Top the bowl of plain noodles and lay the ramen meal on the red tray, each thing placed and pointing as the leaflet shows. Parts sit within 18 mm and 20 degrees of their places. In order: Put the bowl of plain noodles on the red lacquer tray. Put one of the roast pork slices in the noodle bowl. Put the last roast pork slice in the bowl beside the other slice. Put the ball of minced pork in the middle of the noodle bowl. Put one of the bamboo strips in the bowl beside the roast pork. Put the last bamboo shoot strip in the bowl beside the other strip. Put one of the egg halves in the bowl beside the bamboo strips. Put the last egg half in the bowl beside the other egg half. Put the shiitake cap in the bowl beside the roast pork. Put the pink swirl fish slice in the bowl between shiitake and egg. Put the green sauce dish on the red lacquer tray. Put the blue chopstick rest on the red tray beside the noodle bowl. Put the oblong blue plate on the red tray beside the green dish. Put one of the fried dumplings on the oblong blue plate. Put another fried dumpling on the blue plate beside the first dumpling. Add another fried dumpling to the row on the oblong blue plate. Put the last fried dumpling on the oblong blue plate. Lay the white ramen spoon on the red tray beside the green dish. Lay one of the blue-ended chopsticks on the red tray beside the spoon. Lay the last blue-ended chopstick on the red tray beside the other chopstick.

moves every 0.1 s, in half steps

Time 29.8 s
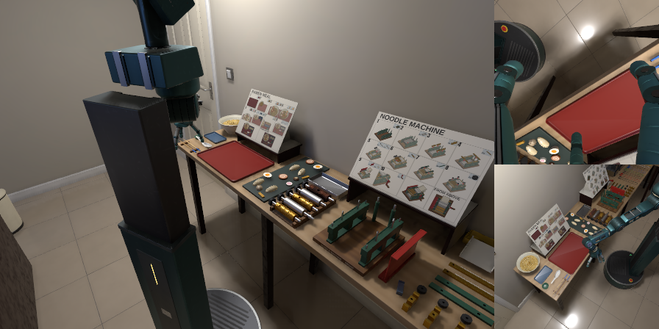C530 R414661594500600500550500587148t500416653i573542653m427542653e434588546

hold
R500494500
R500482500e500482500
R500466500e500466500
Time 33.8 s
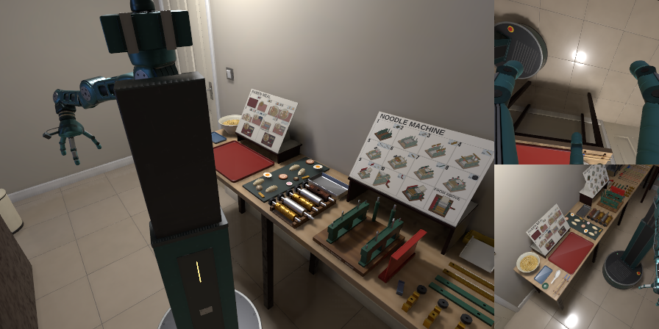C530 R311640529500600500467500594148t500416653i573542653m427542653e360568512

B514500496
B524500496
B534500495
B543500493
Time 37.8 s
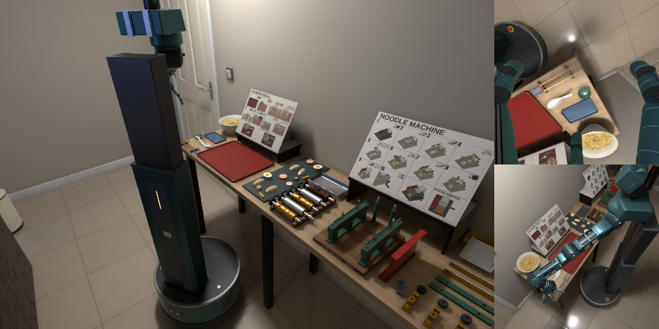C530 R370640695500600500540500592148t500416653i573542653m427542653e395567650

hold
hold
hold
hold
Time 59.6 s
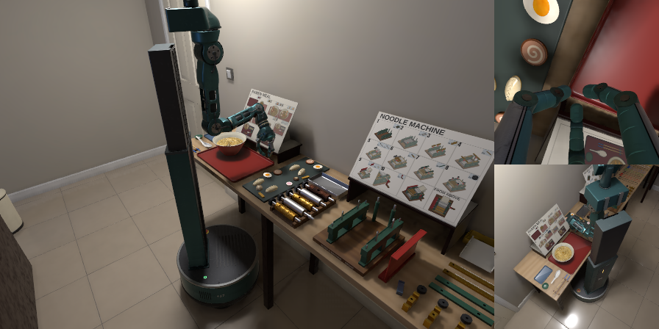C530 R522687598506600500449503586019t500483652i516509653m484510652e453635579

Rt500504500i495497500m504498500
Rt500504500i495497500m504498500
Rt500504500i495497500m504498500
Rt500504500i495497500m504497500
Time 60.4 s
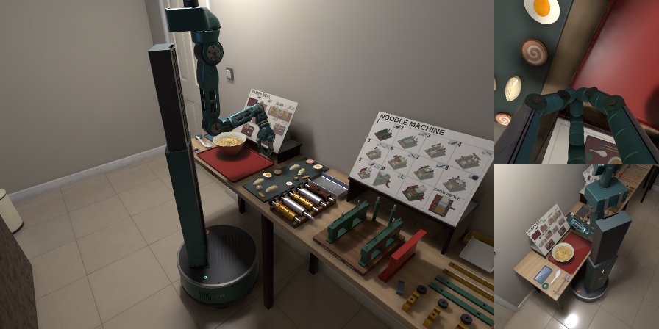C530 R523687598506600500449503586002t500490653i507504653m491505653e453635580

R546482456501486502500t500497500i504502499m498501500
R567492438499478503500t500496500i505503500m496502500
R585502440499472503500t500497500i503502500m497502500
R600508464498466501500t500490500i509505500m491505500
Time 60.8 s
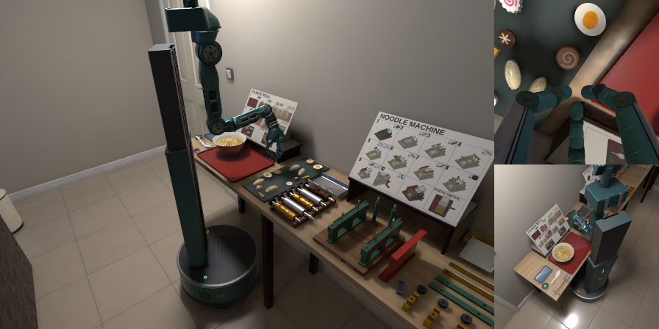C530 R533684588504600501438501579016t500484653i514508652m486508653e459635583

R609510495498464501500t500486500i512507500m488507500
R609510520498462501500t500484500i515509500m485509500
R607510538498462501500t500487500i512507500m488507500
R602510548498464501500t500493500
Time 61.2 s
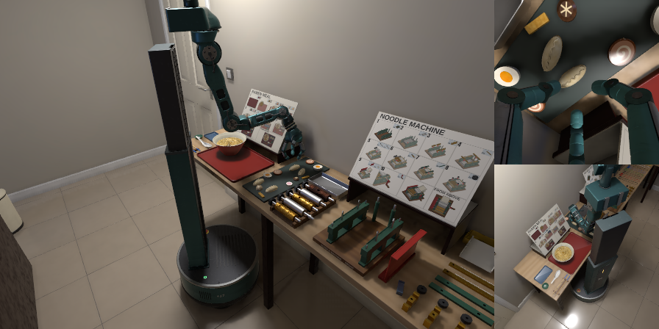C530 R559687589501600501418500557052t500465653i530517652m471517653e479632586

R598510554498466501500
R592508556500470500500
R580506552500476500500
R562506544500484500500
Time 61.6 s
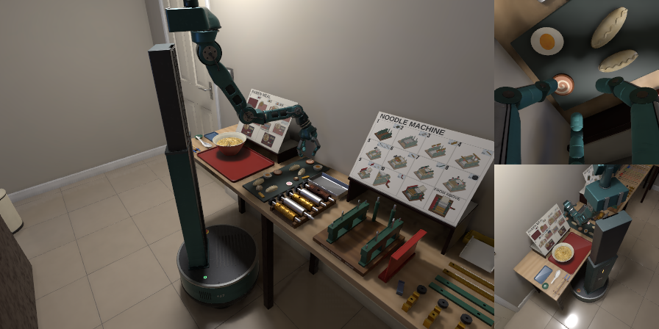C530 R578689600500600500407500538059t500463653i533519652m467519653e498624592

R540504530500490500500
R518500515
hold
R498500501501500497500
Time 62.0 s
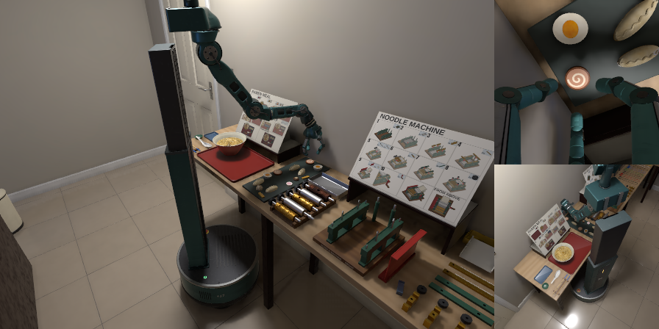C530 R583689603499600500406499534059t500463653i533519652m467519653e504620594

hold
hold
R499526498
R497552497
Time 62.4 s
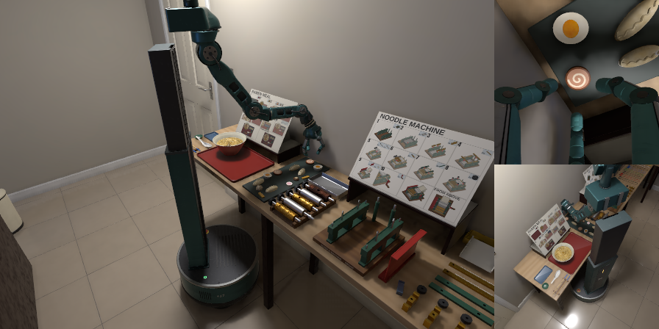C530 R583690604500600500406500534059t500463653i533519652m467519653e504620594

R499560496
R499554498
R500542500
R500526500
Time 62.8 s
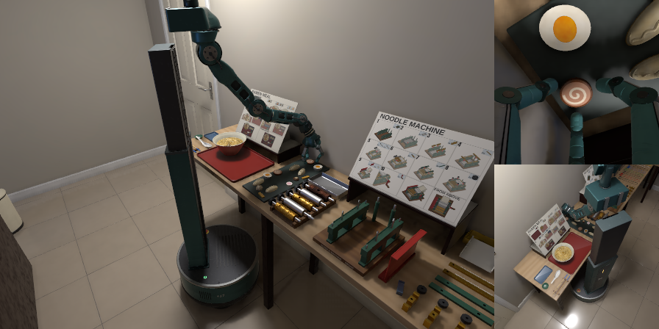C530 R583703603500600500406500534059t500462653i533519652m467519653e508617595

R500512500
hold
hold
Rt500503500i498499500m503499500
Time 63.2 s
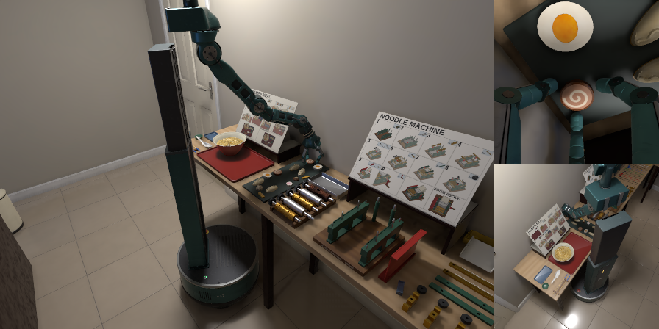C530 R583704603500600500406500534059t500462653i533519652m467519653e510616595

Rt500505500i496498500m505497500
Rt500505500
Rt500505500i496498500m504497500
Rt500505500i496498500m504497500
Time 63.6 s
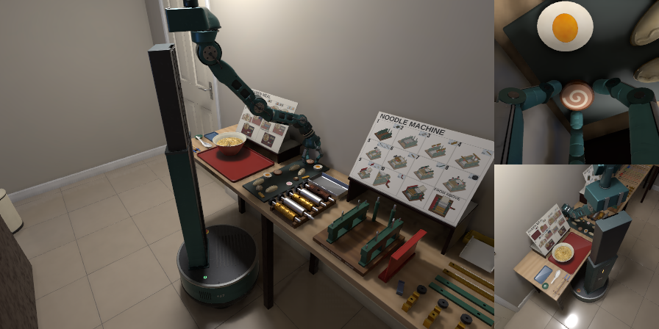C530 R583704603500600500406500534048t500469653i529517652m472516652e509616595

Rt500505500i496498500m504497500
Rt500505500i496498500m504498500
Rt500501500i499500500m501499500
R498504501t500504498i496498498m505497498
hold
Ri496498499
Rt500503499m504498499
hold
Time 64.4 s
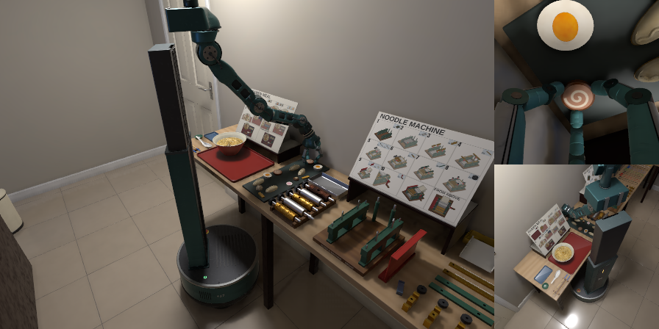C530 R583704603500600500406500534043t500472652i527515652m474515652e509616595

hold
R489482487500502500500
R478462474500506500500
R457452462500508500500
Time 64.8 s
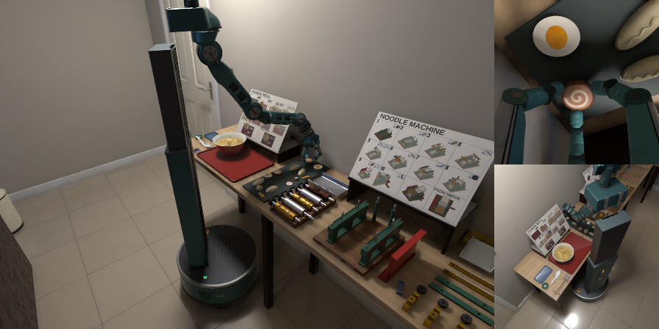C530 R580699600500600500407500536042t500472652i526515652m474515652e503621593

R435448453500508500500
R420444454498508501500
R416440460499508503500
R412438474501508502500
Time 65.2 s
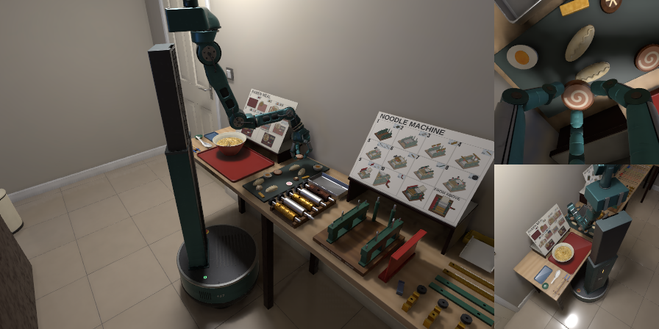C530 R563687591501600500409501542042t500472652i526515652m474515652e484630587

R410440485502510499500
R403446503501508497500
R399456519503506497500
R398468536503502497500
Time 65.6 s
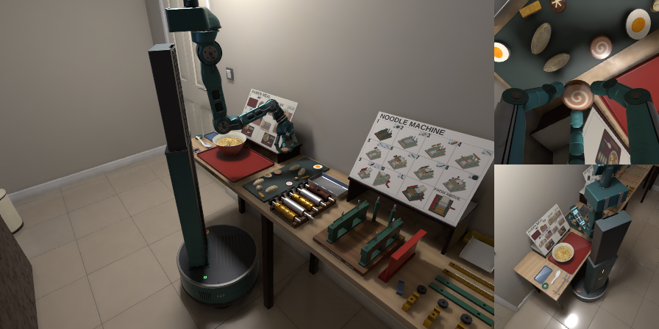C530 R543676592504600502412503547042t500472652i526515652m474515652e465634584

R401478550505498496500
R405486561504494494500
R409494566504488494500
R413500571505480496500
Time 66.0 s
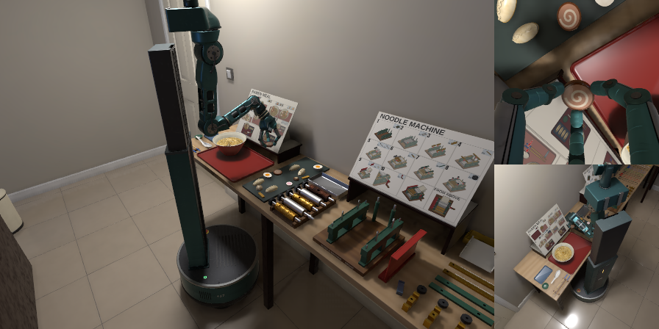C530 R523674606509599505409506541042t500472652i526515652m474515652e449634577

R416504574506472498500
R417506578504464499500
R418508580503456501500
R420508579503450501500
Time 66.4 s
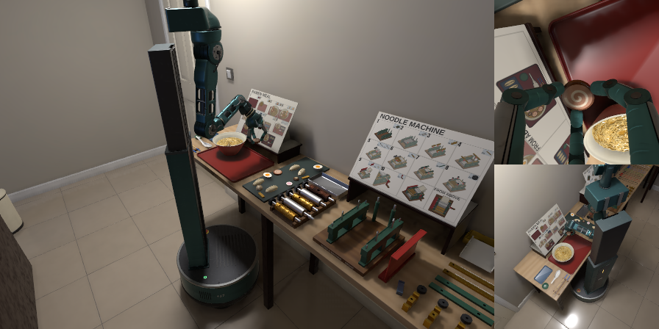C530 R506675622508599509401507514042t500472652i526515652m475515652e447633567

R420508579501448502500
R420508579501448502500
R419508582503448501500
R419508582503450501500
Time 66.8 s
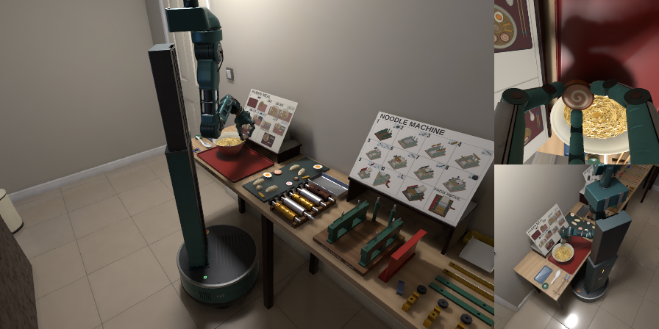C530 R491677637506599511402508481042t500472652i526515652m475515652e453633565

R418508580501454502500
R418510580501456504500
R420514579501458504500
R430522572501466502500
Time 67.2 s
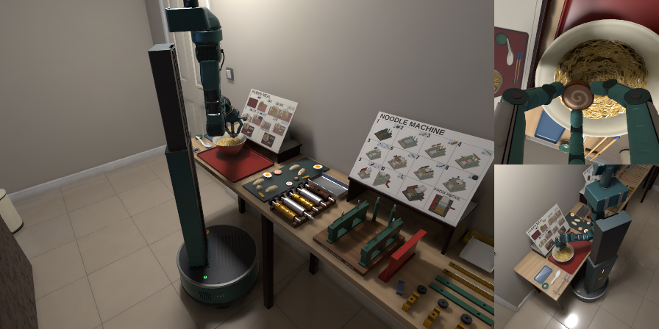C530 R474679653501599512413507451042t500472652i526515652m475515652e458634573

R442532559501474502500
R465536538501484502500
R485534516m503498499
R497522503t500501500i499499500m501499500
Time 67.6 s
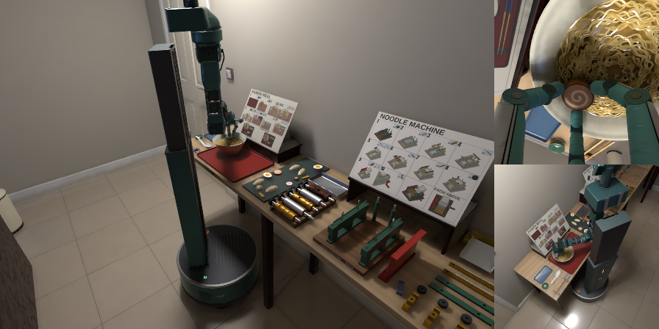C530 R466687662499599511420506441042t500472652i526515652m475515652e458635579

Rt500499500i501500500m499500500
Ri501501500
Rt500498500i502501500m498501500
Rt500498500i502501500m498501500
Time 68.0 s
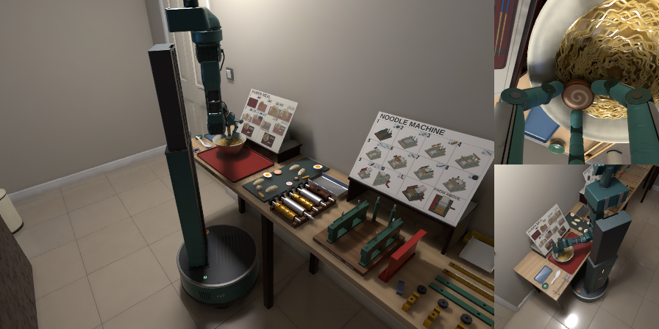C530 R466687662499599512420506441045t500470652i528516652m473516652e458635579

Rt500498500
Rt500497500
hold
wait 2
R501472497500502500500m499500500
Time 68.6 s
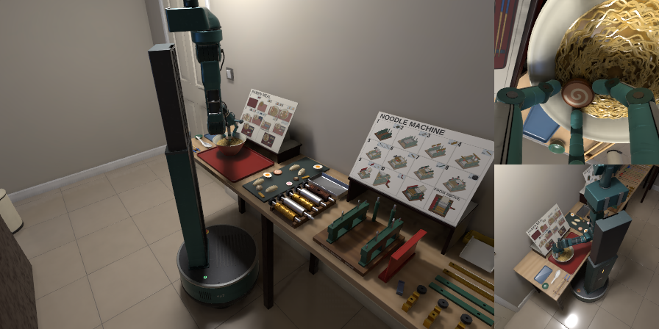C530 R466687662499599512420506441049t500467652i529517652m472516652e458635579

R507444491500506500500t500499500i501501500m498501500
R527434469498516501500
R546444443498528501500t500497500i502501500m498501500
R560470425497538499500t500498500
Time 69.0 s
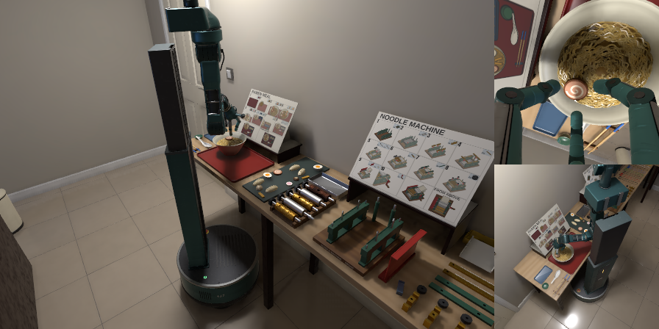C530 R471675656500599512413506450052t500466652i530517652m470517652e458634576

R568496416496544499500t500497500i502501500m498501500
R571510413494548500500i502501500m498501500
R571514413494550500500t500498500i502501500m498501500
R570516416496554501500
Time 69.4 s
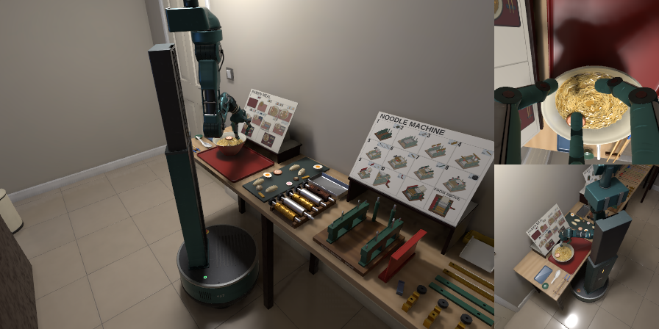C530 R486675637503600508402504483057t500463652i532518652m468518653e455633566

R570516416496556501500
R572516415496558499500
R572516415494558500500
R571516413494558502500
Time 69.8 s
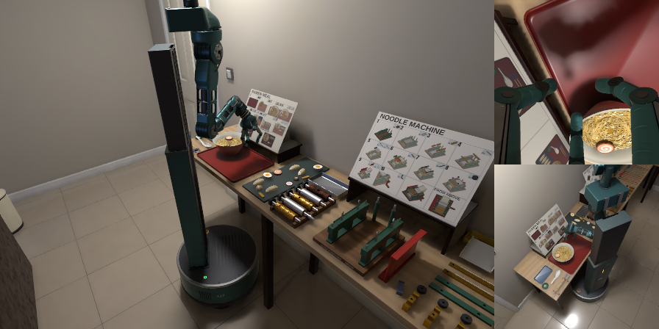C530 R499678621504600505402503519059t500462652i533519652m467519653e448632565

R573516414496558501500
R573516414496558501500
R573516414497554503500
R573516414497550503500
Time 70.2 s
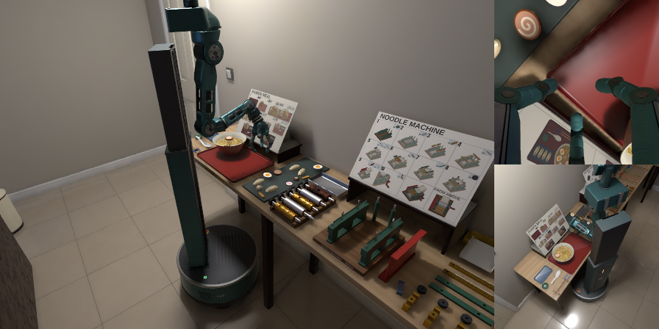C530 R516682601502600502421500562059t500462652i533519652m467519653e446634575

R573516414496546501500
R570518418496540501500
R564520424496534501500
R549526442498524501500
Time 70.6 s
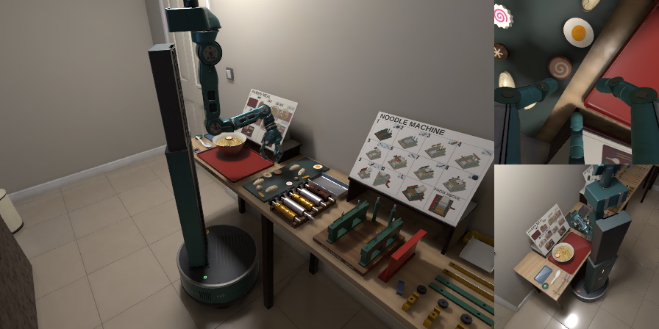C530 R530686583500600501443499582059t500462652i533519652m467519653e457635582

R533528461497516499500
R517518481497508499500
hold
hold
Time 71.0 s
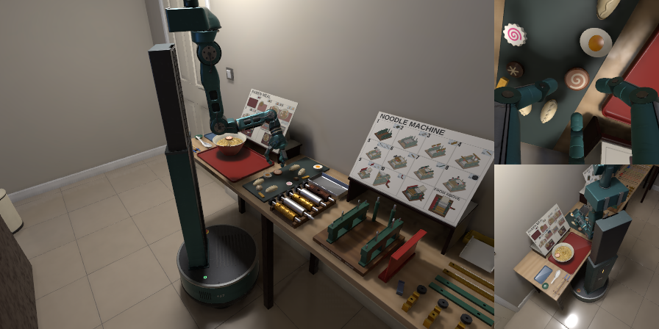C530 R535690578500600500450499586059t500462652i533519652m467519653e461635583

hold
R501526502
R501552502
R499560503
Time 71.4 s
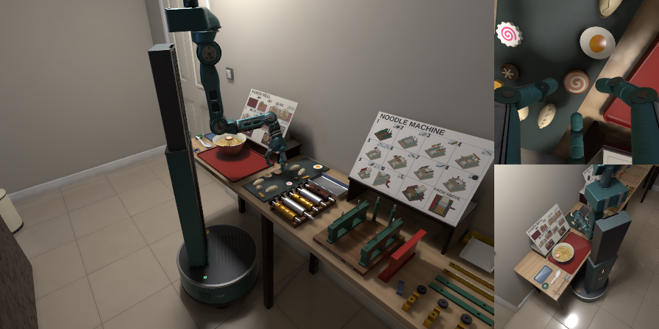C530 R534695578500600500449500586059t500462652i533519652m467519653e461635583

R498554501
R500540500
R500526500
R500514500
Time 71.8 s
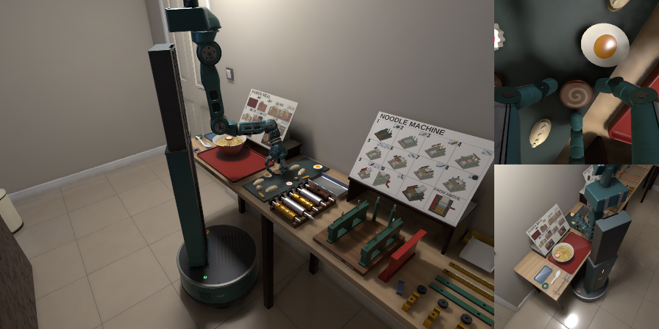C530 R534704578500600500449500586059t500462652i533519652m467519653e462635583

hold
hold
Rt500503500i498499500m502499500
Rt500505500i496498500m504498500
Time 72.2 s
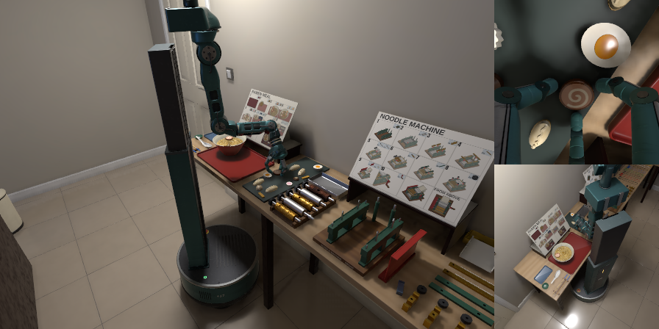C530 R535704579500600500449500586058t500464652i532519652m468519652e462635583

Rt500505500
Rt500505500m504498500
Rt500505500i497498500m504498500
Rt500505500i497498500m504498500
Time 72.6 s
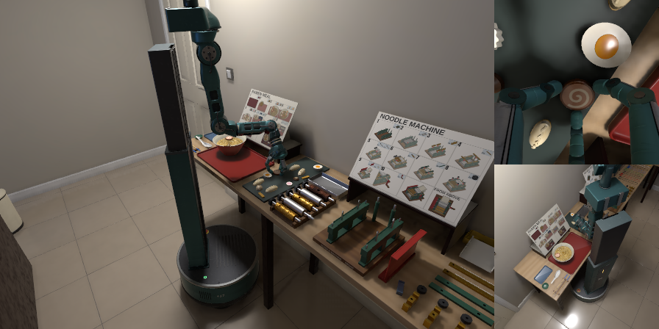C530 R535704578500600500449500586047t500470652i529517652m472516652e462635583

Rt500505500i497498500m504498500
Rt500505500i497498500m504498500
Rt500501500i499500500m501500500
Rt500503499i496498499m504498499
hold
Rt500504499i495497499m505497499
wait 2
R497474503501498502500
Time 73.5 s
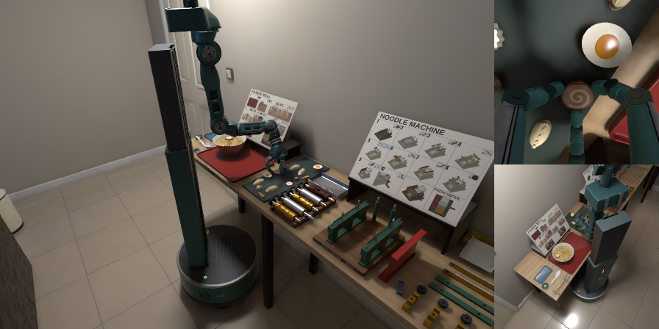C530 R534704579500600500449500586043t500472653i527516652m474515652e462635583

R492442507501496502500
R475424526502488499500
R452426545504480501500
R432442560505474502500
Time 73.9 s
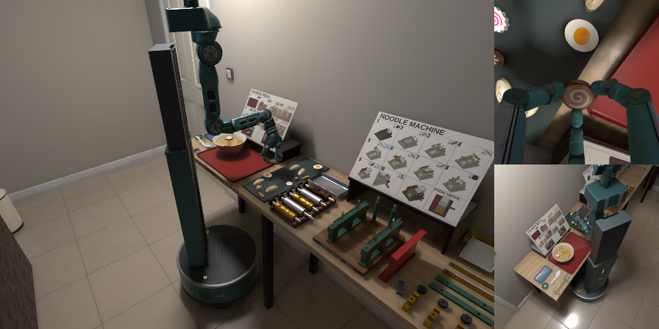C530 R528689585500600502441499580042t500472653i527515652m475515653e455635581

R423460570505470502500
R419474576507468502500
R419480576508466504500
R419482576508464504500
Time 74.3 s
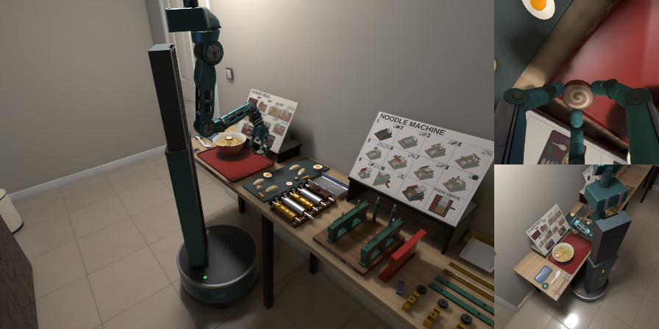C530 R511683601498600505423496564042t500472653i526515652m475515653e445633574

R419482576508462506500
R419482576508460506500
R417480578508460506500
R417480578506460506500
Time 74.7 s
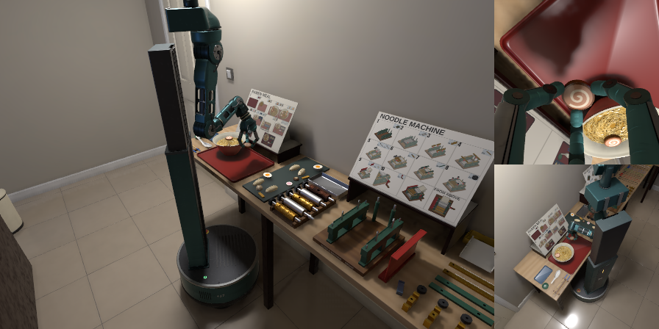C530 R495679615495600508410492542042t500472653i526515652m475515653e446632565

R417482578507460508500
R417482578507462508500
R417480578505464509500
R417480578505466507500
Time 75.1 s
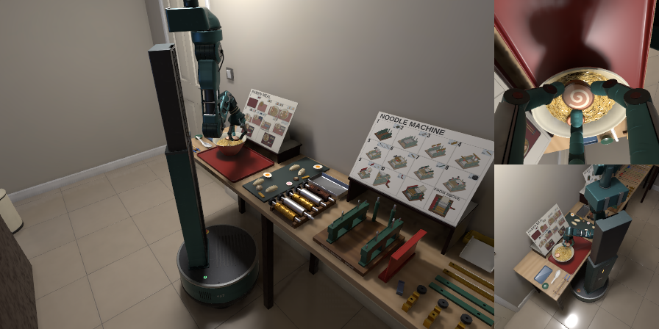C530 R476675634487599509402486512042t500472653i526515652m475515653e455633567

R417484578505468507500
R419498578503470508500
R424514574502474506500
R441542555502480506500
